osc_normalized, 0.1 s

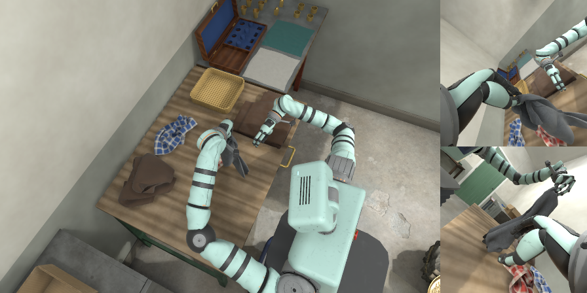R 405 -326 927, 15 55 -82, 22 79 57, 49, tips 13 9 104, 17 70 105, 4 70 105. L 482 -184 1159, 5 -25 -97, -16 95 -26, 0, tips 10 -31 105, 18 -41 105, 2 -41 105. Base. Camera 185 371 2148, 26 -43 -86, -89 -45 -5

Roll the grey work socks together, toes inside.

[0.000, 0.000, 0.000, 0.000, 0.000, 0.000, -0.22, 0.000, 0.000, 0.000, 0.000, 0.000, 0.000, 0.000, 0.000, 0.000, 0.006, 0.044, -0.053, 0.000, 0.000, 0.000, 1.00, 0.000, 0.000, 0.000, 0.000, 0.000, 0.000, 0.000, 0.000, 0.000, 0.000, 0.000, 0.000]
